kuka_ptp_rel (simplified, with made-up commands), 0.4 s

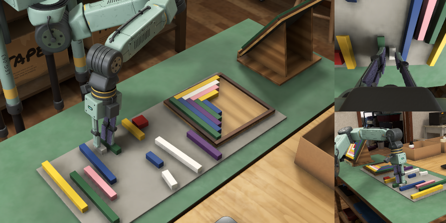R joints -57 105 80 128 -110 -81 -74, 590 -92 847, 1 -14 -99, 5 -99 14, 24. Torso joints 570. Base. Camera 1419 -580 1769, -57 50 -66, 66 75 0

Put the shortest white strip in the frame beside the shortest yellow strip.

PTP_REL {A1 -0.38, A2 -0.32, A3 0.32, A4 0.34, A5 0.42, A6 0.13, A7 0.13}
